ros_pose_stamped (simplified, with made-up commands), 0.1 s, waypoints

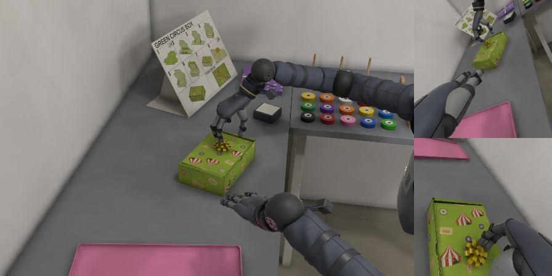R 631 -167 115, 0 0 -100, 79 61 0, 51, tips 15 14 124, 24 80 125, 7 80 125, -10 42 63, -21 39 58. L 449 299 167, 14 -10 -99, -56 81 -16, 28, tips 56 -104 74, 27 -144 97, 4 -151 106, -17 -145 98, -40 -123 85. Base. Camera 297 1145 962, 25 -81 -54, -95 -30 1
right_pose: {position: {x: 0.6313, y: -0.1667, z: 0.1148}, orientation: {x: -0.443, y: -0.897, z: 0.001, w: 0.001}}
right_gripper: {position: 0.0514}
right_thumb: {thumb_x: 0.0146, thumb_y: 0.0135, thumb_z: 0.1240}
right_index: {index_x: 0.0236, index_y: 0.0798, index_z: 0.1253}
right_middle: {middle_x: 0.0067, middle_y: 0.0802, middle_z: 0.1253}
right_ring: {ring_x: -0.0097, ring_y: 0.0416, ring_z: 0.0631}
right_little: {little_x: -0.0214, little_y: 0.0390, little_z: 0.0582}
left_pose: {position: {x: 0.4487, y: 0.2987, z: 0.1667}, orientation: {x: -0.296, y: 0.951, z: -0.070, w: 0.050}}
left_gripper: {position: 0.0282}
left_thumb: {thumb_x: 0.0558, thumb_y: -0.1039, thumb_z: 0.0743}
left_index: {index_x: 0.0267, index_y: -0.1435, index_z: 0.0968}
left_middle: {middle_x: 0.0044, middle_y: -0.1507, middle_z: 0.1056}
left_ring: {ring_x: -0.0172, ring_y: -0.1446, ring_z: 0.0978}
left_little: {little_x: -0.0399, little_y: -0.1229, little_z: 0.0852}
base: {forward: 0.0000, left: 0.0000, turn_left: 0.000}

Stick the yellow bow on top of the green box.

right_pose: {position: {x: 0.6250, y: -0.1709, z: 0.1057}, orientation: {x: -0.442, y: -0.897, z: 0.002, w: -0.001}}
right_gripper: {position: 0.0509}
right_thumb: {thumb_x: 0.0148, thumb_y: 0.0142, thumb_z: 0.1240}
right_index: {index_x: 0.0236, index_y: 0.0795, index_z: 0.1253}
right_middle: {middle_x: 0.0066, middle_y: 0.0803, middle_z: 0.1253}
right_ring: {ring_x: -0.0097, ring_y: 0.0406, ring_z: 0.0655}
right_little: {little_x: -0.0208, little_y: 0.0391, little_z: 0.0590}
left_pose: {position: {x: 0.4493, y: 0.2991, z: 0.1664}, orientation: {x: -0.296, y: 0.951, z: -0.070, w: 0.051}}
left_gripper: {position: 0.0293}
left_thumb: {thumb_x: 0.0559, thumb_y: -0.1036, thumb_z: 0.0738}
left_middle: {middle_x: 0.0044, middle_y: -0.1538, middle_z: 0.1011}
left_ring: {ring_x: -0.0172, ring_y: -0.1440, ring_z: 0.0975}
left_little: {little_x: -0.0395, little_y: -0.1222, little_z: 0.0857}
base: {forward: -0.0002, left: 0.0000, turn_left: 0.000}
